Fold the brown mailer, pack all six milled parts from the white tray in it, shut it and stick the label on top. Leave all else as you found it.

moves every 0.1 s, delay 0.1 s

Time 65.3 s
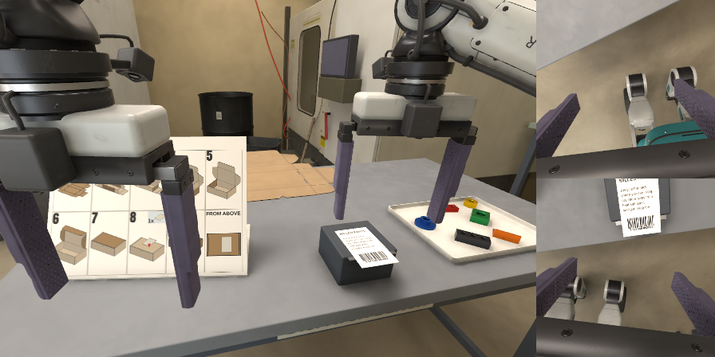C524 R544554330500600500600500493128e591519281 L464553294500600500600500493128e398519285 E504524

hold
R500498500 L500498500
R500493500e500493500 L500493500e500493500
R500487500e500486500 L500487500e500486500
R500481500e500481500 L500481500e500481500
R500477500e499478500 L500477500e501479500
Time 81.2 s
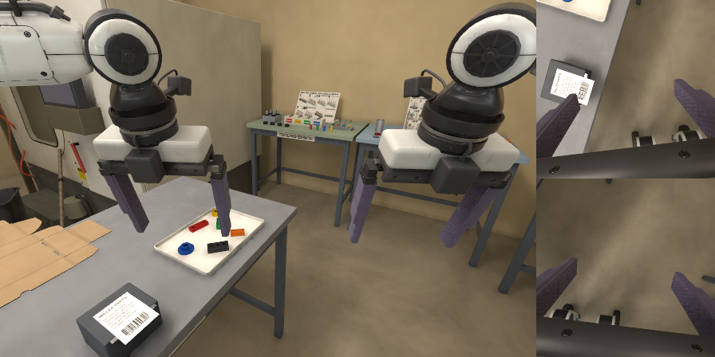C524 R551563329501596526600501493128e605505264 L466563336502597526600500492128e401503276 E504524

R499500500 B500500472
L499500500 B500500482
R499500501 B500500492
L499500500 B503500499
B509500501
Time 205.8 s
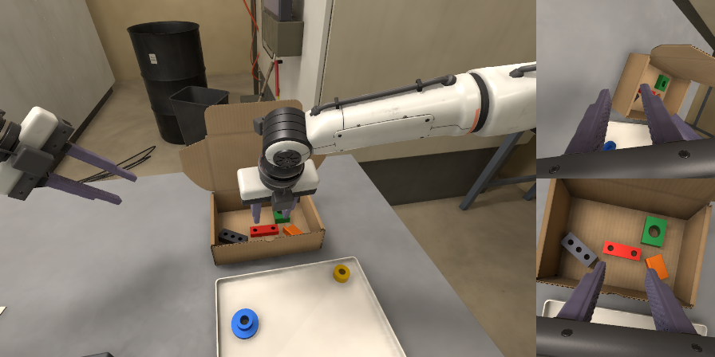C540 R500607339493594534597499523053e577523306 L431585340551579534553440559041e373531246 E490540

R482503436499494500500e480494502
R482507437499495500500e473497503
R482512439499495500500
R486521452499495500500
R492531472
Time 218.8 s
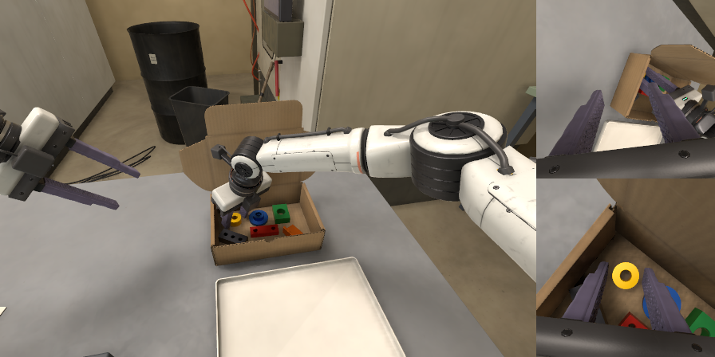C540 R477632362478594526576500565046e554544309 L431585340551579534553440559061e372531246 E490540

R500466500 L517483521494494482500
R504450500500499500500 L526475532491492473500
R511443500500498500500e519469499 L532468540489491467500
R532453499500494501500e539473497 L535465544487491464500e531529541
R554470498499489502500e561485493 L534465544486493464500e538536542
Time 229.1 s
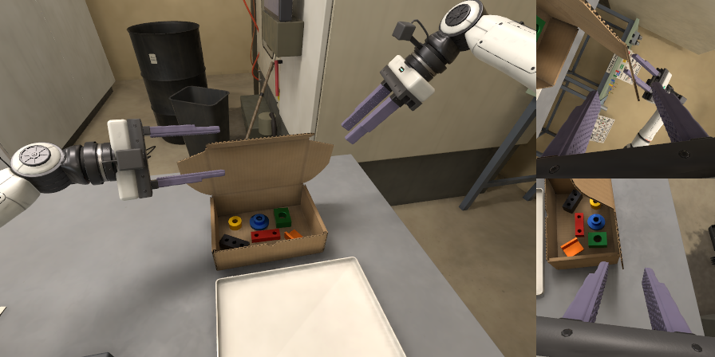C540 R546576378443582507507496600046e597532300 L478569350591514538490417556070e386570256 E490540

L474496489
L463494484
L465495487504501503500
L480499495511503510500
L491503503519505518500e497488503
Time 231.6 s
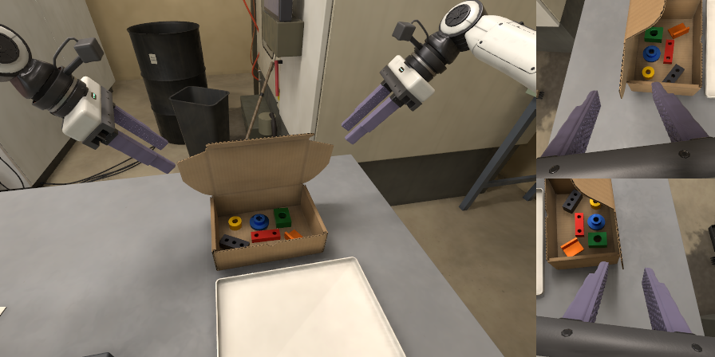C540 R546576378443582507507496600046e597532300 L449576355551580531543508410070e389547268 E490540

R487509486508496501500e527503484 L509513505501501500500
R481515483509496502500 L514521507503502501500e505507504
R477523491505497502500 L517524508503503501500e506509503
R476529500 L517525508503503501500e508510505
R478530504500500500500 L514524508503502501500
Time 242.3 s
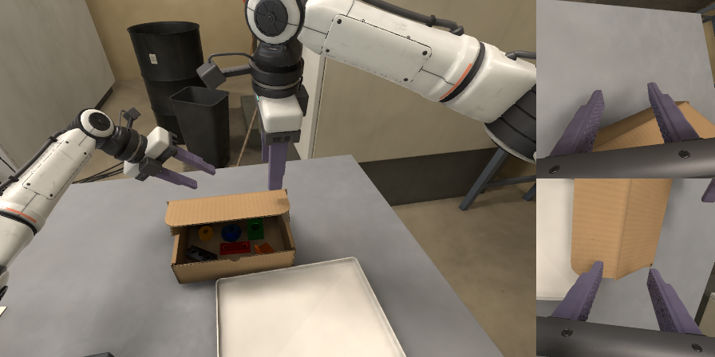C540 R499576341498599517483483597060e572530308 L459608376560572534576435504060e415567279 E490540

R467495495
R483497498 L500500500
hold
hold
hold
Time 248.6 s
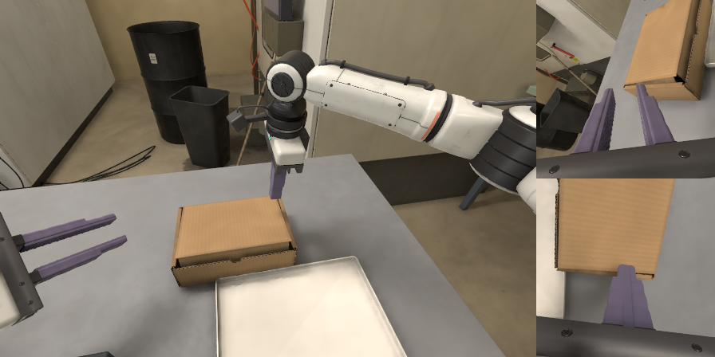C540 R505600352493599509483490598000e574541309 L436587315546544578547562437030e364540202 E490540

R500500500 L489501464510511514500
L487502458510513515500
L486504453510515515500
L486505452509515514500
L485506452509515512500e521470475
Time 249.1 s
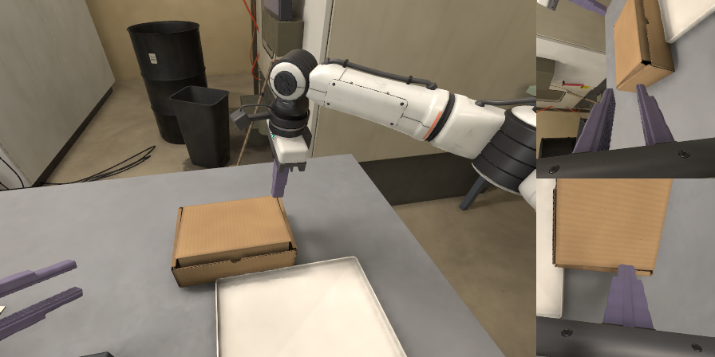C540 R505600352493599509483490598000e574541309 L430587293552542574512582444030e372518184 E490540

L485507453508515509500
L485508455508515507500
L485510456508515505500
L486510457508516502500
L486511459508517500500
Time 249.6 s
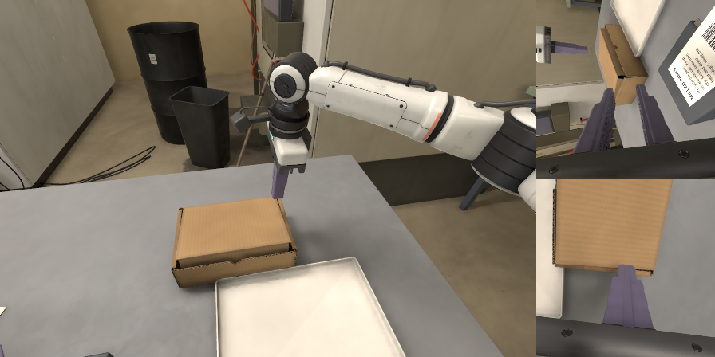C540 R505601352493599509483490598000e574542308 L423591267565540565485590460030e381508173 E490540

L487512461509517499500
L488512463509516497500
L489511466509515496500
L489511469509514495500
L491515475508512495500
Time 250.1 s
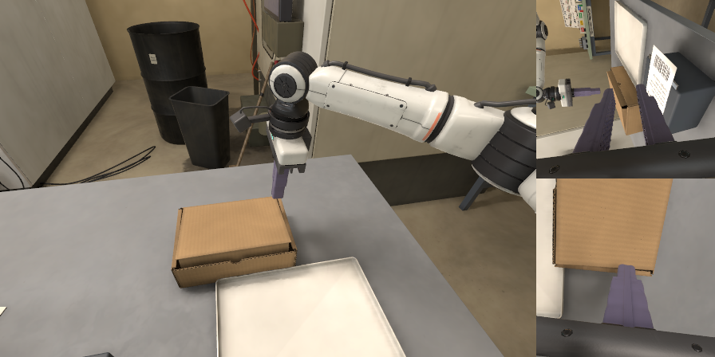C540 R505601352493599509483490598000e574542308 L417597246583528549479596481030e377515176 E490540

L495525487505507498500
L498532498
L500530502
L500522501500500500500
L500511500
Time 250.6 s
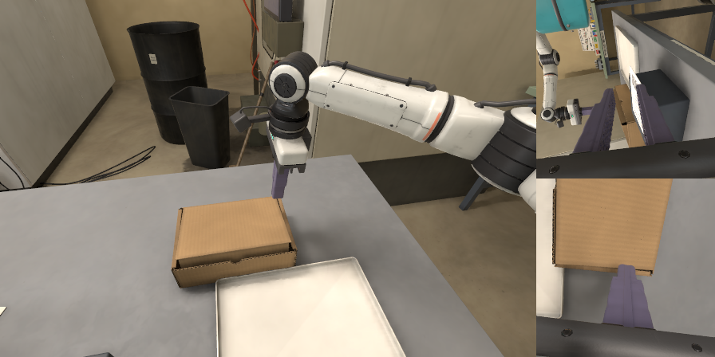C540 R505601352493599509483490598000e574542308 L414609239589520541482598491030e370527184 E490540

hold
hold
R490501490
R478503479
R470504471
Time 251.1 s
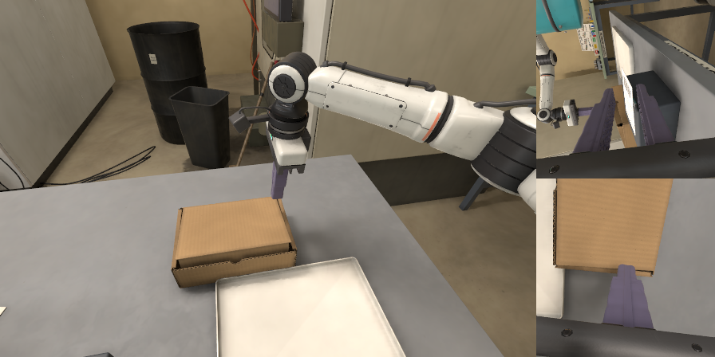C540 R504601351493599509483490598000e573542309 L414612239589520541482598491030e369529186 E490540

R466505466
R465506464
R466507466
R474513474
R483520483
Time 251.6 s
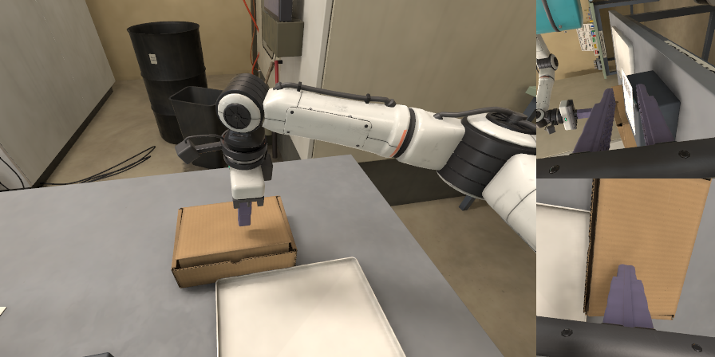C540 R486604333494599509483490598000e563544310 L414612239589520541482598491030e369529186 E490540

R492523493
R498520498
R500512500
hold
hold
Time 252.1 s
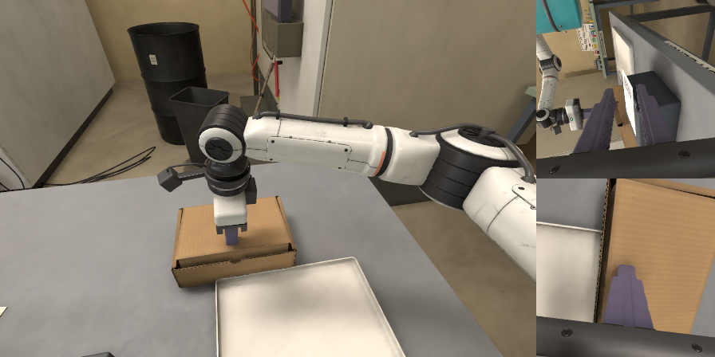C540 R481611329493599510483489598000e559549310 L414612239589520541482598491030e369529186 E490540

R502495501 L499492501500500500470
R506481501e507488501 L499482501
R522472504498500502500e522484501 L500472500
R540474506496500503500 L501468503500499501500
R553487507495500504500 L502477521500494503500
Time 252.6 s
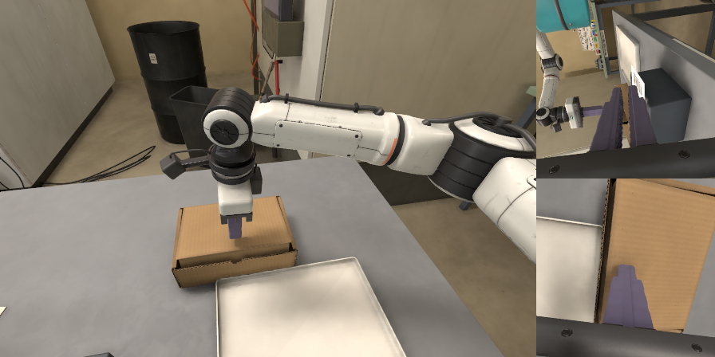C540 R486604329493599508483491598000e564544310 L414605239589520542482598491000e372524182 E490540

R558498508494499504500 L503490539501488506500
R556506508494499503500 L503496549501484506500
R550509507495500503500 L503497552500482506500
R532515504496500502500 L504497554498482505500
R515520501 L505497554497483504500
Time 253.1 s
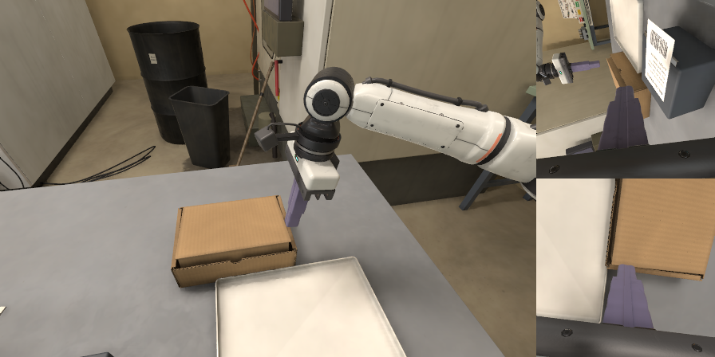C540 R514602333485599499483499598000e591547303 L416598259575528559475596487000e376518176 E490540

R504514501 L506498554496483503500
L506499554495483502500
L508499551493484502500
L509500549492485501500
L510501547491486501500
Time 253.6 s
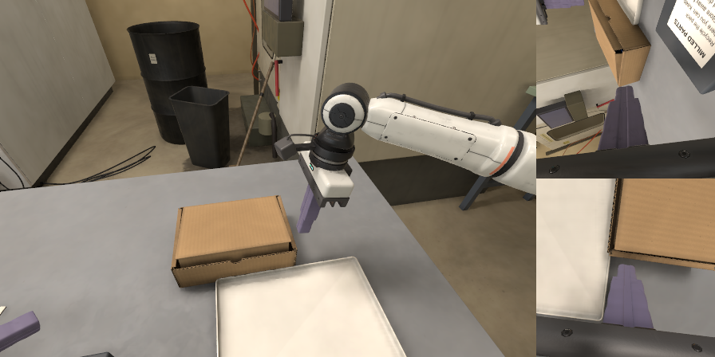C540 R518608334485599497482501598000e594549301 L419596288553538576476593471000e373523179 E490540

L510501544491487501500
L510501541490487501500
L511502537488487500500
L513503532486488500500
L513503528486490500500
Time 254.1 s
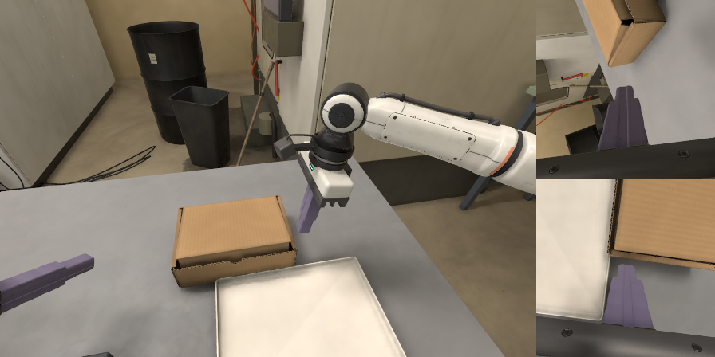C540 R518608334485599497482500598000e594549301 L425597310534553578485585449000e365536197 E490540

L514504524485490500500e501535552
L514505520483490501500
R500501500 L515506515481491501500
L515507511480492500500
L515507507478492501500
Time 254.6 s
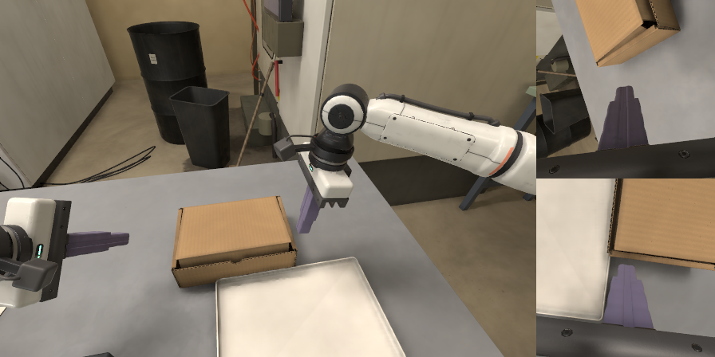C540 R518608334485599497482500598000e594550301 L433600322521575563496565424000e367555226 E490540

L515507504477492501500
L514507501475491500500
L513507499474491499500
L513507497473491498500e528491542
L513507495474492498500
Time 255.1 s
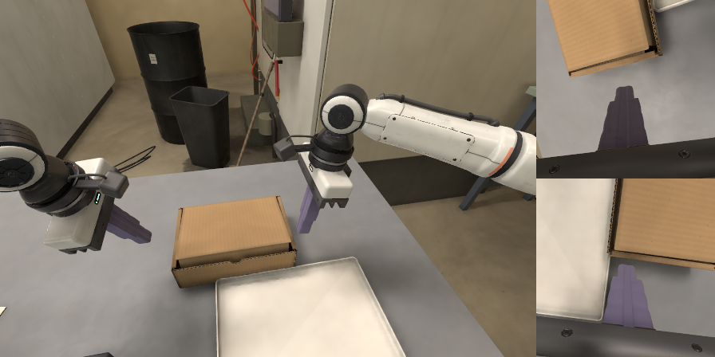C540 R518608334485599497482500598000e594550301 L441603324515595526510525404000e380558255 E490540

L514508494483495498500
L514511492494498499500
L508508494
L503503498
hold
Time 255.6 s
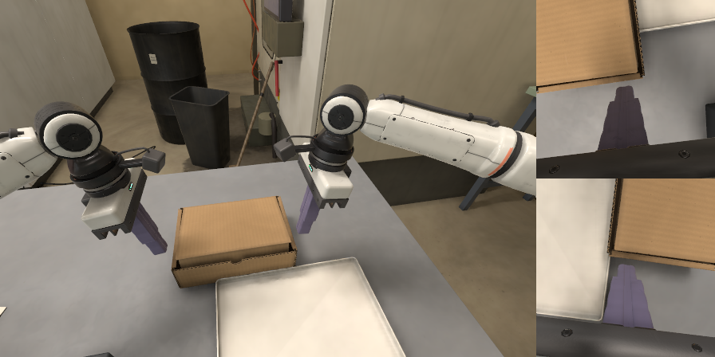C540 R518608334485599497482500598000e594550301 L448608321516599502518499402000e388557265 E490540

hold
R498505499 L502505501
R496510499 L504509501
R495512499 L506512501
R494510499 L507510501
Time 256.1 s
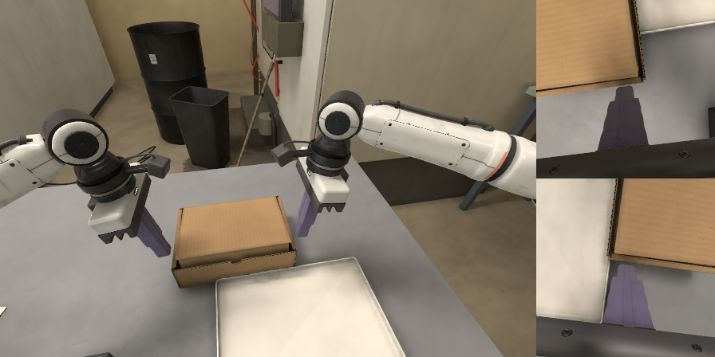C540 R517611333485599497482501598000e594551301 L449611321516599502518500402000e389558265 E490540

R492506499 L508507501
R492503498 L508503501
R495501499 L506501501
hold
R496499499
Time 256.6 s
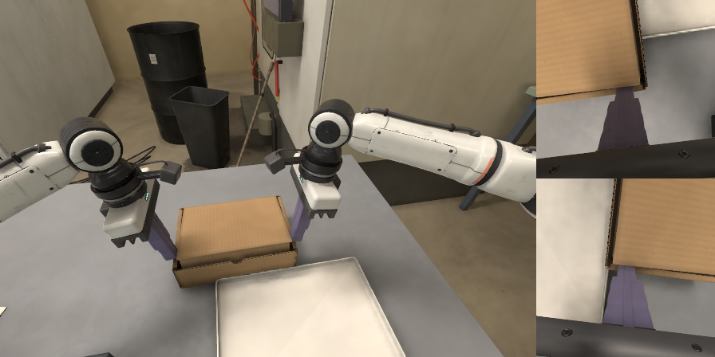C540 R515614333486599497483501598000e591552302 L452613322515599502518499402000e391560266 E490540

hold
hold
R496498501 L504497502
R496495503501499502500 L504495504501500499500
R496492505 L503493506502500499500
R495490507502500502500 L503490508
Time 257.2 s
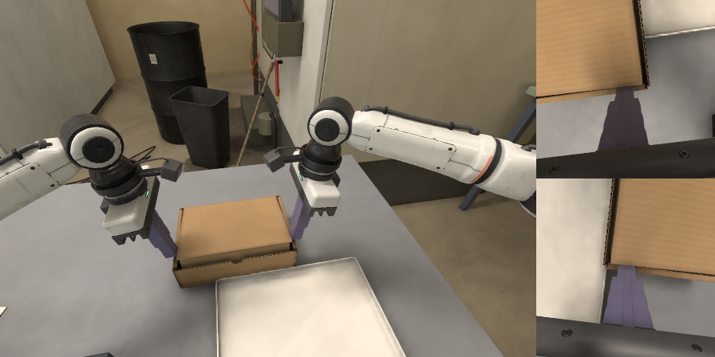C540 R514613334486599498482500598000e591552302 L452612323514599503519500402000e391559267 E490540

R495488509503500502500 L502488510503501499500
R497487511503500501500e499490502 L499486511504500500500
R498485511503501500500 L497485511503499500500
R498484511503501501500 L497484511503499500500
R498485510503500501500 L498484510504500500500
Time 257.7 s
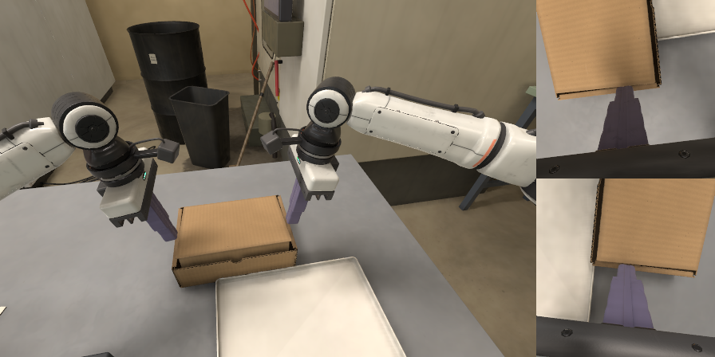C540 R513605339484599503483495598000e590548303 L451605328515599508519505402000e392557269 E490540

R499485509504500501500 L499486508504500501500
R499486508 L498487508503500501500
R499488507503500500500 L499488507503500500500
R498491506503500500500 L499490506502500500500
R499493505 L499493505502500501500
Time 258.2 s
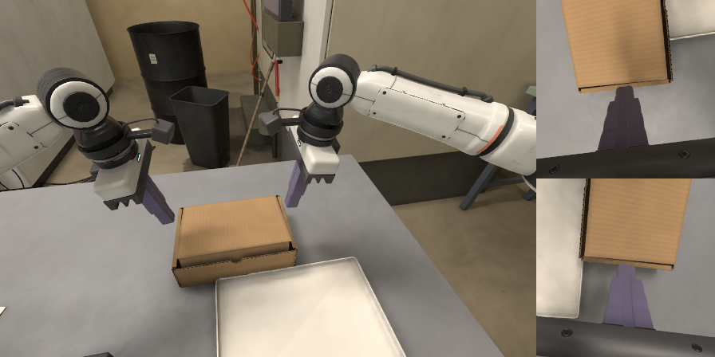C540 R512598344483598508483489598000e589544304 L451598332514598514519511402000e392553270 E490540

L500496503
R500499501 L500499501
hold
hold
R504507493498500502500 L499507492498500497500
R508514485495499504500 L499515484496500495500
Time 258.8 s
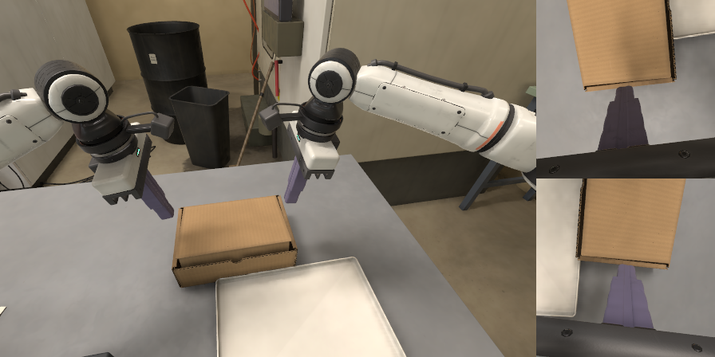C540 R512597344483598509483488598000e589544304 L451596333514598515519512403000e393552270 E490540

R510519481492499504500 L498520479494501493500e486509485
R510521480492499504500 L498521477494501493500e486511483
R508522482493499504500 L499522480495500494500e490512486
R505522486495499503500 L501522485496500496500
R501521491 L502521492
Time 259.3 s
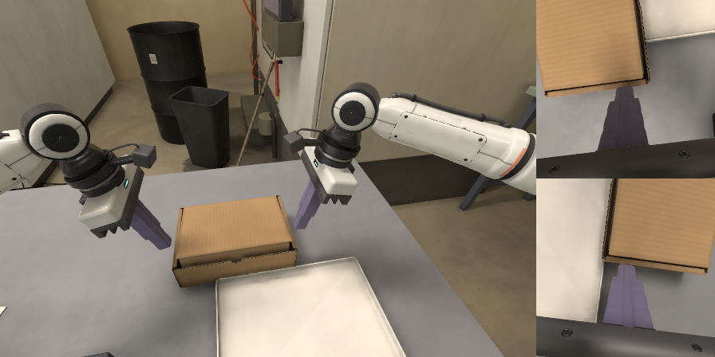C540 R517608335475597497482499598000e597550300 L450608323525597506519501402000e387558263 E490540

R498518495 L504519496
R495511497 L506512499
R493505498 L507505500
R493502499 L507501501
R494500499 L507500501
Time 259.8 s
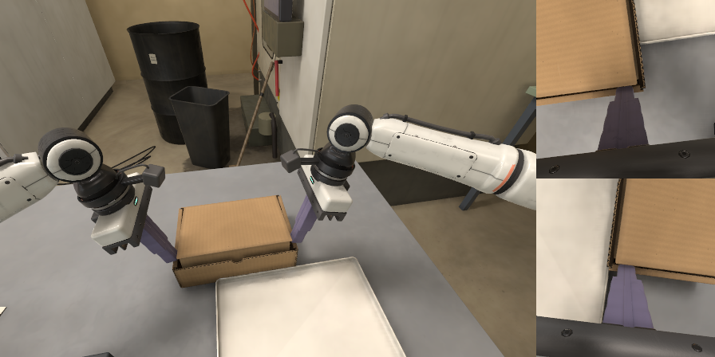C540 R515615333475597495482500598000e597554299 L452614321525597504519500402000e387562262 E490540

hold
R495498499 L505498501
R498497500 L502497501501501499500
R499495501501500501500 L501495502
R499493501 L500493502501500500500
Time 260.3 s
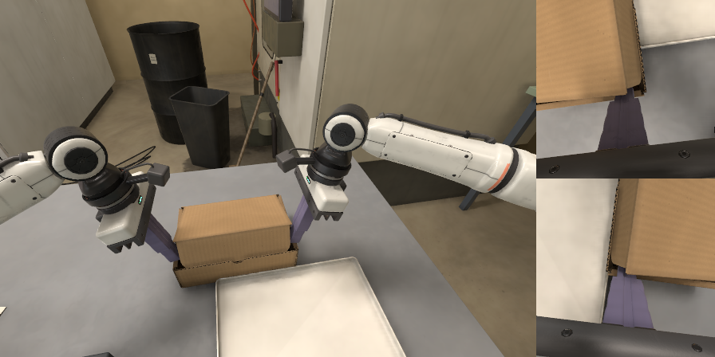C540 R513614332475597495482500598000e596554300 L454614321526597505518500402000e388562263 E490540

R499493501501501500500 L500493501502499500500
R499494501501501500500 L500494501
R500496501 L500496501
R500498501 L500498501
hold
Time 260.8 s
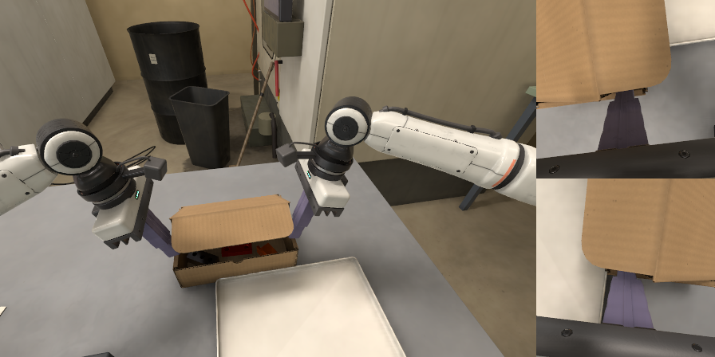C540 R513611333475597497483498598000e596553300 L454611322526596507519502402000e387561263 E490540

hold
R513496501499503504540 L490498497500501500540
R525492500497508509500 L481495493501502501540
R522489497492517517500e541502471 L481490489503507506540
R511489495487525524500e542504465 L484486487504513510540
R503489494483527528500 L489485488504515512540
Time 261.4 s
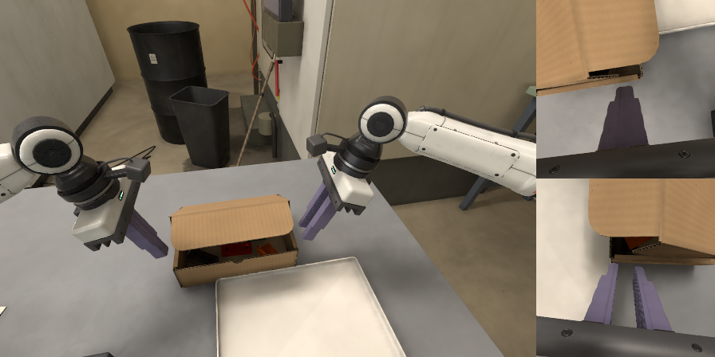C540 R520608333461592496496502600032e608553292 L448608320523597508514505401002e384559259 E490540

R500489493480525529500 L493487490504514512523
R498490493476523529500 L497492495503509507500
R498490494474521529500
R498490494472518529500 L499500500499500501500
R498489494470515529500 L500500500
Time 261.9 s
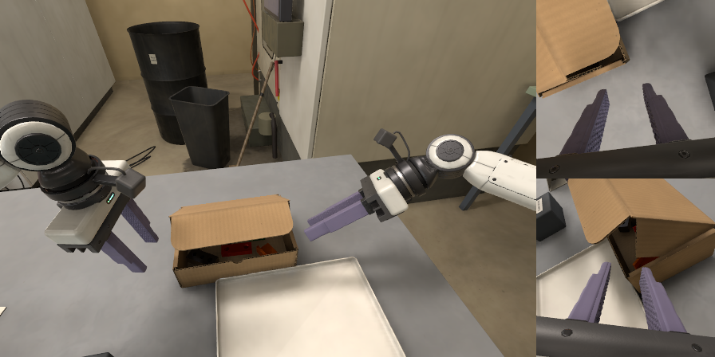C540 R520602329418557494528548583040e623558274 L444603315510599511493512401046e383555260 E490540

R498489495469511529500
R498489494469508528500e493534487
R497491495473504524500e489538487
R498493495479502519500e488533489
R499496497488500511500e492520493
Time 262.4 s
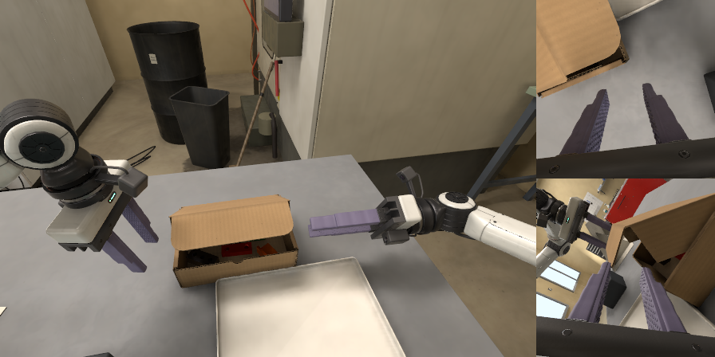C540 R520597326400506494504592538040e622573266 L444603315509599510493511401046e383555261 E490540

R500499499
hold
hold
hold
hold
R484499499e494509500
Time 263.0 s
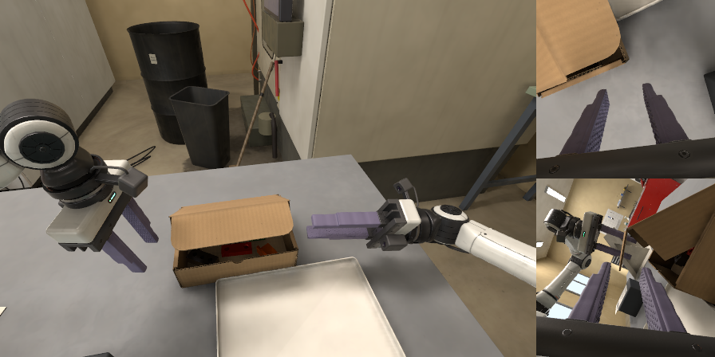C540 R520596325400496494495596528040e619578265 L444603315509599510493511401046e383555261 E490540

R468498499e485520501
R463497499501501500500e481524501
R469498500e482521501
R482499500e488513501
hold
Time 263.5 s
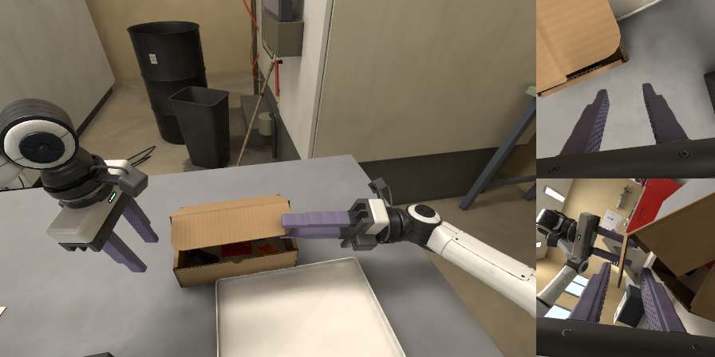C540 R505595325400496495495596529040e612587265 L444603315509599510493511401046e384555261 E490540

hold
hold
R500500500
R500500500500500500460
hold
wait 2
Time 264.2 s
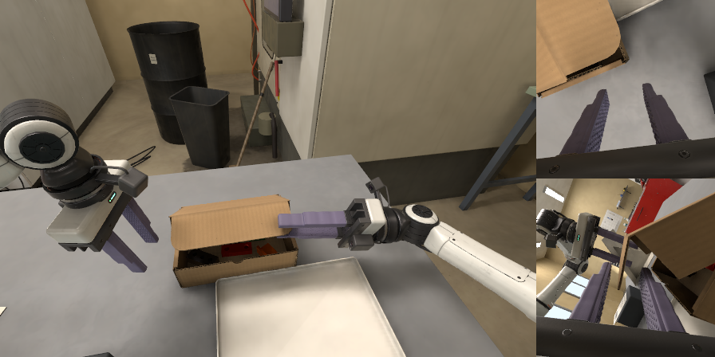C540 R504595325400496495495596529027e611588265 L444603315509599510493511401046e383555261 E490540

hold
hold
R500500501
R499497503498501499500 L501500499500501501500
R499493506495501499500e499500501 L502500497500502502500
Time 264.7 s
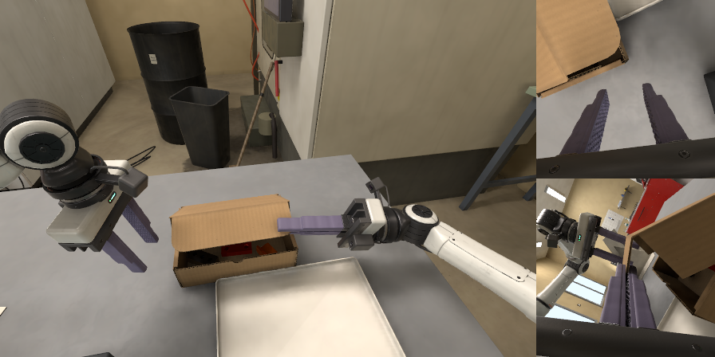C540 R504594325400496495494596529002e611588265 L444603315509599510493511401046e383555261 E490540

R498485512490503498500e498501502 L503501496500503503500
R497477518484504497500e498499505 L502501496500503504500
R496472524480505497500 L502500497500503504500
R495471530479506496500 L502500497500503503500
R494474534479507496500 L502500496500503503500
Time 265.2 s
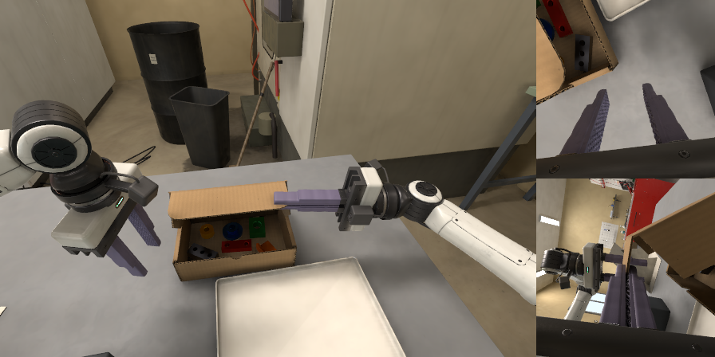C540 R502583334400500501500600502002e610586269 L446603313503599510487510401046e385554263 E490540

R493478537480507495500 L503500498500503504500
R493483539481507494500 L509501505500504505500
R494488539482507494500 L515502512500505506500
R495493536484506493500 L521503518499506507500e527487526
R495497532485505492500 L525504523499507509500e535482530
